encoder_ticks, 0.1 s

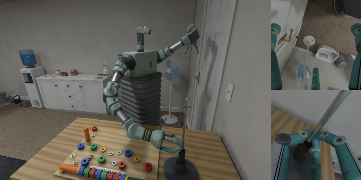R joints 56 51 -79 54 4 37 139, 705 -379 178, 83 53 -18, 53 -85 0, 3, tips 0 -18 146, 5 3 145, -4 3 145. L joints 123 17 61 98 11 127 99, 189 578 510, 0 0 -100, 0 -100 0, 142, tips 0 82 147, 71 -41 147, -71 -41 147. Torso joints 505. Base. Camera 963 -871 671, -72 60 -35, 65 75 -4
2687,2629,1150,2658,2097,2472,3633,3,0,-18,146,5,3,145,-4,3,145,3443,2236,2747,3163,2176,3488,3178,142,0,82,147,71,-41,147,-71,-41,147,505,0,0,2048

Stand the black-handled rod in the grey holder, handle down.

2669,2607,1159,2616,2095,2501,3609,22,0,6,132,-22,-13,121,22,-13,120,3444,2236,2747,3163,2176,3487,3177,142,0,82,147,71,-41,147,-71,-41,147,505,0,0,2048
